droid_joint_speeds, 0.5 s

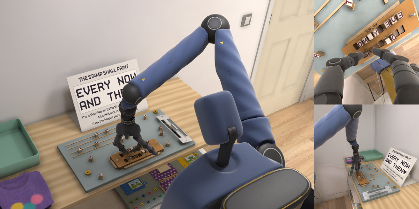R joints 128 13 -123 121 -54 21 -39, 602 23 92, 0 -3 -100, -61 -79 2, 73, tips 0 -20 177, 15 25 178, -15 126 155. Torso joints 551. Base. Camera -498 650 1310, 66 -46 -60, -54 -84 6

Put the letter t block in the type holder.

[-0.11, 0.08, -0.06, -0.38, -0.09, 0.09, 0.56, 0.52, 0.000, 0.000, 0.000, 0.000, 0.000, 0.000, 0.000, 0.000, 0.000, 0.000, 0.000, 0.000, 0.000]
